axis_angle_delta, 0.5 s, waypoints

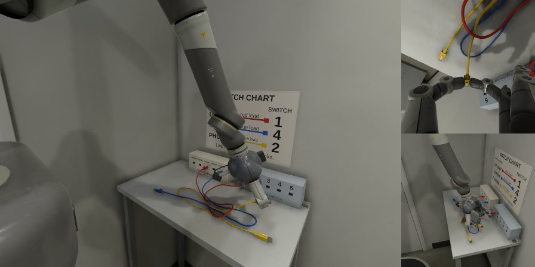R 648 -52 83, 31 -30 -90, 73 68 3, 7, tips 0 -18 158, 30 107 171, 0 12 160, -30 94 177. Camera 126 -241 421, 75 62 -23, 64 -77 1

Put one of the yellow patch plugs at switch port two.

position: 2.1 3.0 0.0; rotation: 0.00 0.01 1.00 32.1; gripper: 0.0; thumb: 0.0 1.0 -0.6; index: 0.0 0.0 -0.1; middle: 0.0 -1.6 -1.0; ring: 0.0 0.0 0.0
